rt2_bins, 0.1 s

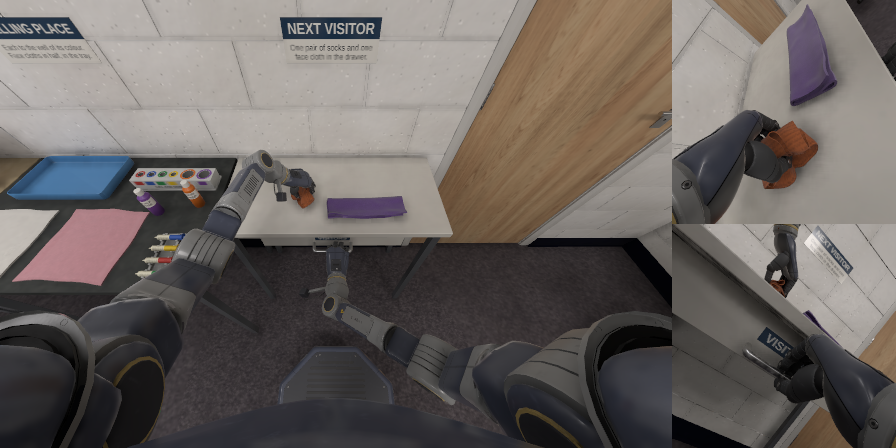R 514 12 698, 71 -1 -71, 71 1 71, 0, tips 15 38 124, 22 52 125, 4 51 125, -13 56 121, -28 53 110. L 679 125 819, 16 6 -98, -42 91 -1, 7, tips 16 -41 120, 21 -62 123, 4 -64 123, -13 -65 122, -28 -67 109. Base. Head 0 55. Camera 107 1 1459, 57 0 -82, 0 -100 0

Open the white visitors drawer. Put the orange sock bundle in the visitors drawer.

0 128 128 128 128 128 128 255 128 128 128 128 128 128 128 128 128 128 128 128 128 128 128 128 128 128 128 128 128 228 128 130 128 128 128 128 128 128 128 128 128 128 128 128 128 128 128 128 128 128
